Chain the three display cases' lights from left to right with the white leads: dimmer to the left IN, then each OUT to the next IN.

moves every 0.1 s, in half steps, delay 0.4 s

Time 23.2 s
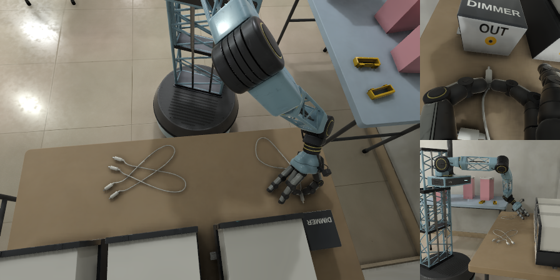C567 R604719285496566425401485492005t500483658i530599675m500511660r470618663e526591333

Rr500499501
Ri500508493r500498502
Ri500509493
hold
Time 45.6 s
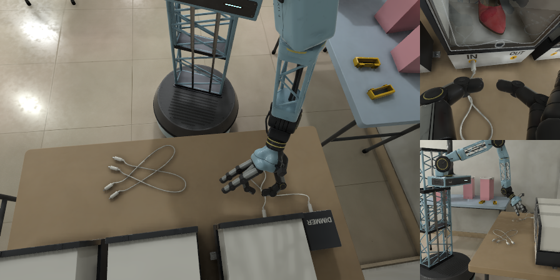C567 R554697283480568429402487515022t500477658i530625657m500522660r470625657e535541346

R421506517501542502500
R419506518500542500500
R419506518498540501500
R420506515501540502500
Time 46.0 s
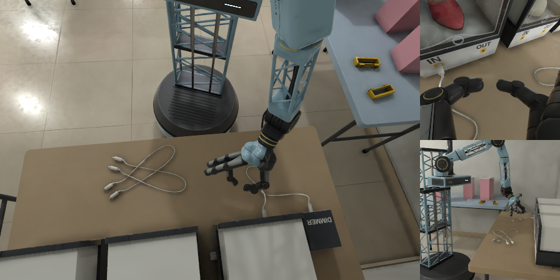C567 R536697288459567439412487546022t500477658i530625657m500522660r470625657e533540346

R420506515501540502500
R421506517500542500500
R419506518500542500500
R421506517501540502500
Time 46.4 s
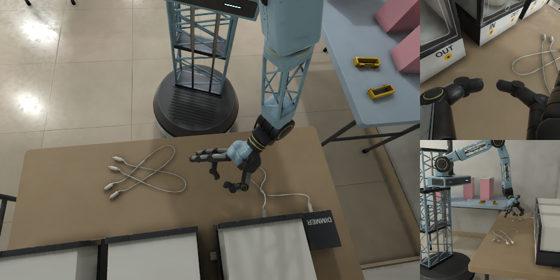C567 R519699292443567453428487569022t500477658i530625657m500522660r470625657e528542344

R418506516501540502500
R420506515500540500500
R420504515500540500500
R420504515500540500500
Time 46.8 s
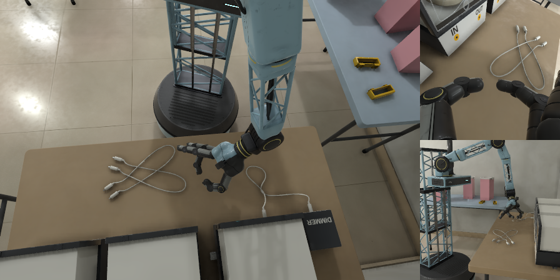C567 R505700295433567469448488585022t500477658i530625657m500522660r470625657e522544342

R419506518501540502500
R418506516501540502500
R418506516500540500500
R418506516500540500500
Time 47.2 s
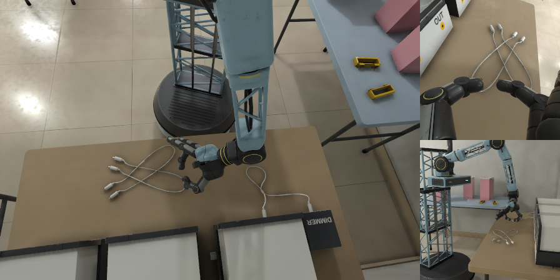C567 R488701299427567489474488596022t500477658i530625657m500522660r470625657e512546339

R417508518500538500500
R418510516500538500500
R419510518500540500500
R419514518500540500500
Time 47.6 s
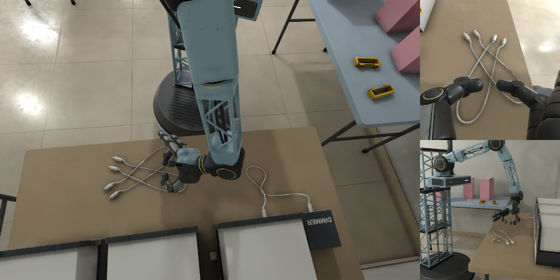C567 R469702303427567513506488599022t500477658i530625657m500522660r470625657e496551337

R420518519500538500500
R426520518500536500500
R437522517500532500500
R453520513500524500500
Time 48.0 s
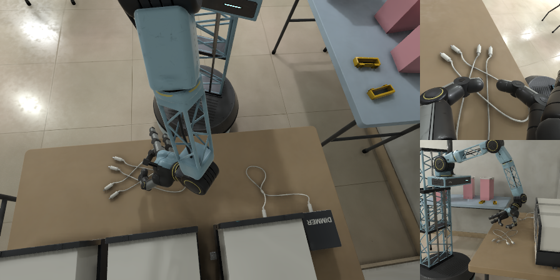C567 R455704307432567531530488594022t500477658i530625657m500522660r470625657e486554336

R467514510501516502500
R483506507500508500500
hold
R500498500500500500500
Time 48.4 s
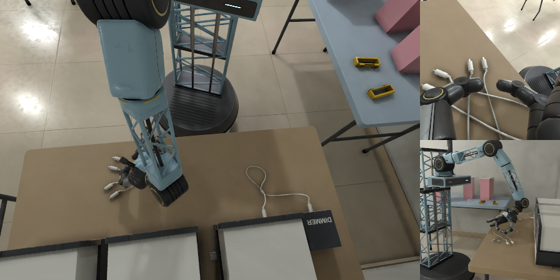C567 R440709311442567547554487583022t500477658i530625657m500522660r470625657e470563336

R502500499
hold
R496500497
R477506490500494500500
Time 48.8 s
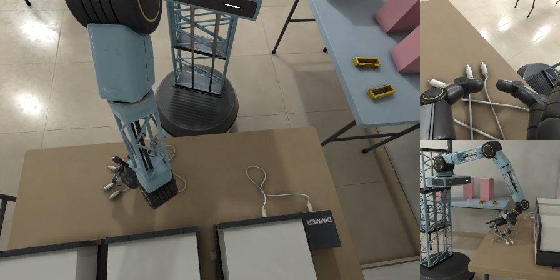C567 R437710312444567550557487581022t500477658i530625657m500522660r470625657e468564336

R456516480500488500500
R452522478500488500500
R461526482500490500500
R474528489
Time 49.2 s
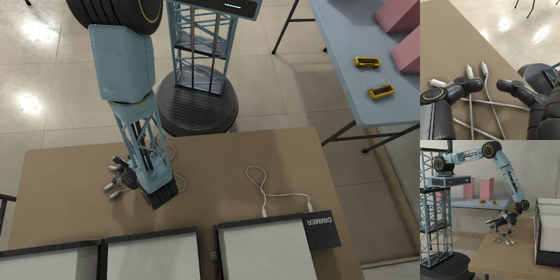C567 R437710311444566550557487581022t500477658i530625657m500522660r470625657e468564336

R487532496
R495528498
R499520498
R500514500t500499500
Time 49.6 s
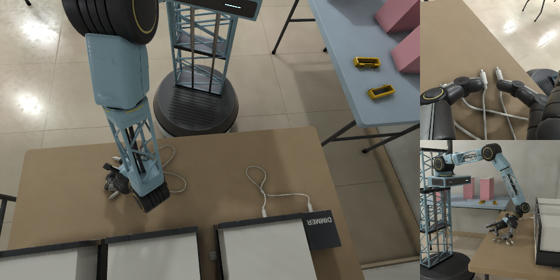C567 R428715307441566546550487585022t500477658i530625657m500522660r470625657e466569336

hold
hold
Rt500497502
R503508501t500500502m500498500
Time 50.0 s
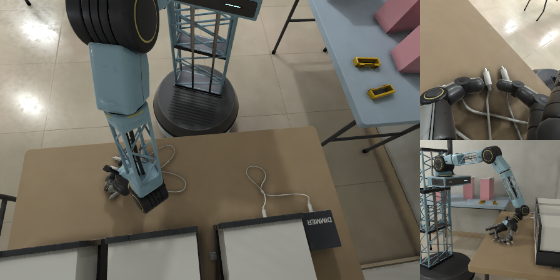C567 R427719307440566545551488586020t500478657i530625657m500522660r470625657e466573335

R503506501t500504501m500495500
Rm500495500
R501504502t500504500m500495500
Rt500503501m500495500
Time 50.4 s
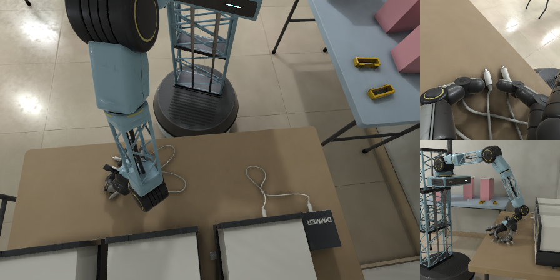C567 R427719307440567543550490586020t500478657i530625657m500522660r470625657e466573335

Rt500503501m500495500
Rt500503500m500495500
Rt500504500m500495500
Rt500501498i500499500m500495497r500499501
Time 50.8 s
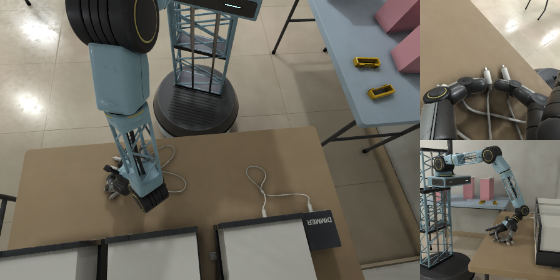C567 R427719307440567544550488586010t500483657i530625657m500516660r470625657e466573335

Rt500506495i500496504m500488492r500494505
Rt500510492i500493506m500481486r500493506
Rt500512492i500492506m500480486r500492506
Rt500513492i500492506m500479486r500492506
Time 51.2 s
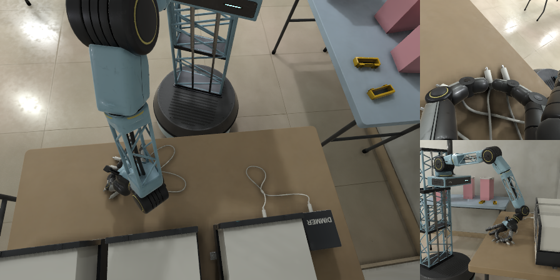C567 R427719307440566545550487586005t500485659i530624657m500513662r470625657e466574335

Ri500492506m500479487r500492506
Ri500492505r500492506
Rt500514491i500492505
Ri500492505r500492506
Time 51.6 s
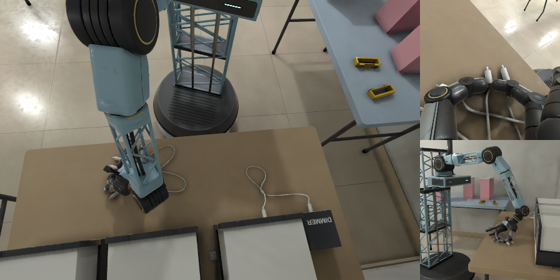C567 R427719307440566545550487586005t500484658i530617664m500513660r470620661e466574335

Ri500492505
Ri500492505
Ri500509494r500507494
Rr500511491
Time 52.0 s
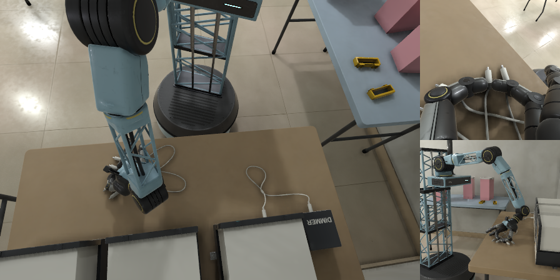C567 R427719307441566546550486585005t500484659i530607670m500512660r470617663e465574335

Rr500511491
Ri500512492r500510491
Ri500511491r500502498
Ri500511491
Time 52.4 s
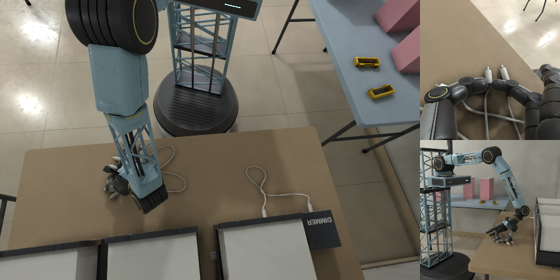C567 R427719307441566546550486585005t500484659i530608669m500512660r470622660e465574335

Ri500504496r500497503
hold
hold
hold
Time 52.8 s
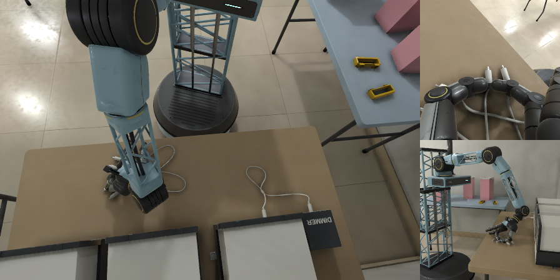C567 R427719307440566545550487586005t500484659i530620661m500512660r470629653e466574335

R500502500
R500504500
R500506500
R500508500
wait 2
R500490500
R500472500500498500500
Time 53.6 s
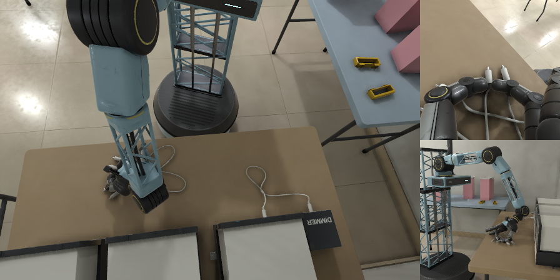C567 R427719307440566545550487586005t500484659i530619662m500512660r470626655e466574335

R503454501500494500500
R512446501500488500500
R529448494500478500500
R547456491500468500500
R563470487501464502500
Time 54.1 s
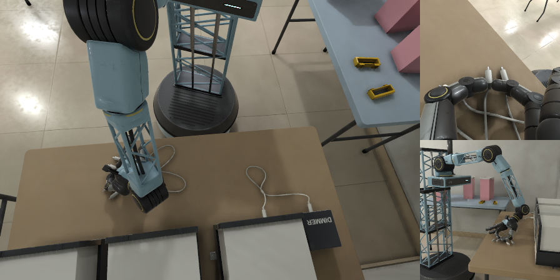C567 R427716307440566544549487586005t500484659i530619662m500512660r470626655e466572336

R570482486501464502500
R571492485502462499500e568474496
R571496485502462499500
R572498487500462500500
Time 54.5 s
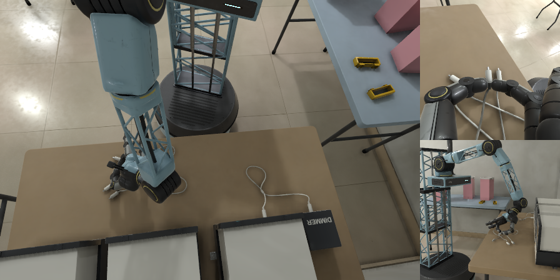C567 R435706305432566530530488595005t500484659i530619662m500512660r470626655e474557337

R572502487500464500500
R571500485500464500500
R571500485500462500500
R571500485500462500500
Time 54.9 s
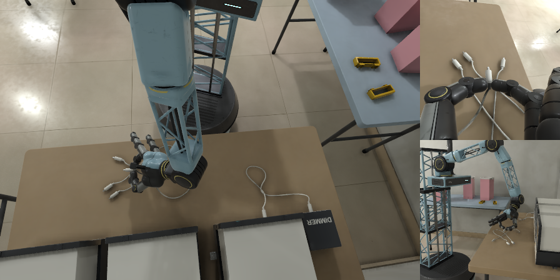C567 R448705302426566514507487599005t500484659i530619662m500512660r470626655e484553337

R570502486500462500500
R570502486500462500500
R569500484500462500500
R570500484499462498500
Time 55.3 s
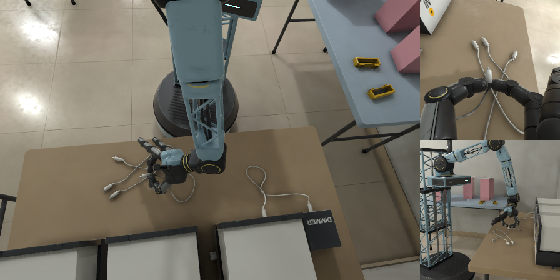C567 R463705298425566494480487597005t500484659i530619662m500512660r470626655e497550337

R570500486499462498500
R570502486500462500500
R570502486500462500500
R569502484500462500500
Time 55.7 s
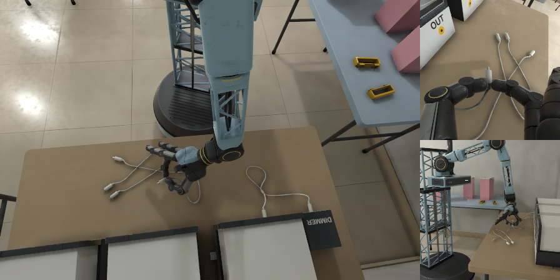C567 R478705295430566474455486588005t500484659i530619662m500512660r470626655e507548338

R567500485500462500500
R569500484500462500500
R569502484499462498500
R569502484499462498500
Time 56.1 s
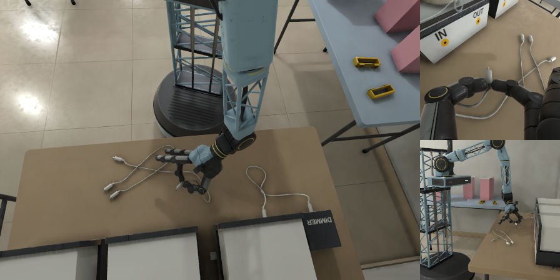C567 R492705291439566456433486573005t500484659i530619662m500512660r470626655e516546339

R567502485500462500500
R566502484500462500500
R566502479501462497500
R564506476501462497500
